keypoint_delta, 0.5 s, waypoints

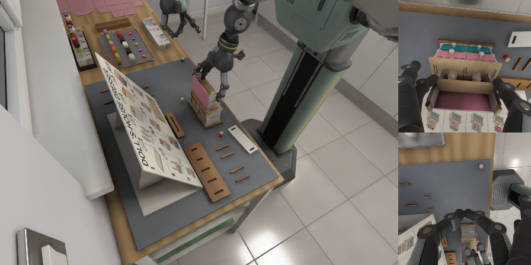R -72 468 799, 1 100 0, 89 -1 47, 0, tips 0 -9 144, 23 90 139, 0 6 146, -23 91 138. L 65 530 581, -24 96 -12, 47 0 -88, 92, tips 0 57 145, 23 -78 145, 0 -52 147, -23 -78 145. Base. Camera 1471, 4 81 58, 100 -5 0

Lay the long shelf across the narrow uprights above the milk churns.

R500500500473500486527500514t500484501i500513491m500518501r500512491 L500501500502500496498500504t500503500i500500500m500499500r500500500 B500500500
